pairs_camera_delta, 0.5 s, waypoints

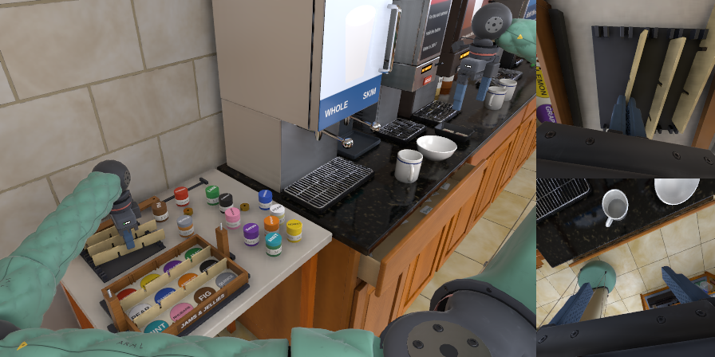R 567 -219 1058, 2 85 53, 82 -32 48, 110. L -374 174 1015, 2 85 53, -56 -43 71, 3. Base. Camera 717, -2 -85 -53

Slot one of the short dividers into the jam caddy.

R: position x=+0 y=+0 z=+0 rotation rx=+0.1 ry=+0.0 rz=+0.0 | L: position x=+49 y=-32 z=-44 rotation rx=+0.3 ry=+11.9 rz=+7.7 grip=-3 | base forward=+0 left=-1 turn_left=+0.0
